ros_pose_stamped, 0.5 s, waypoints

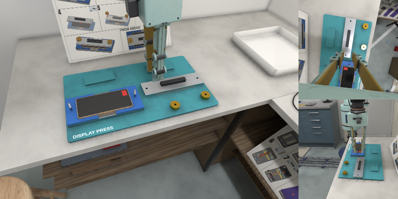R 1144 213 106, 8 0 -100, 0 -100 0, 36. Base. Camera 969 -193 461, 25 62 -74, 94 -33 5
pose: {position: {x: 1.1442, y: 0.2127, z: 0.1061}, orientation: {x: 0.999, y: 0.002, z: 0.041, w: 0.001}}
gripper: {position: 0.0360}
base: {forward: 0.0000, left: 0.0000, turn_left: 0.000}

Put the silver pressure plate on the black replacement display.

pose: {position: {x: 1.2177, y: 0.2233, z: 0.0901}, orientation: {x: 0.986, y: 0.001, z: 0.164, w: 0.000}}
base: {forward: 0.0000, left: 0.0001, turn_left: 0.000}
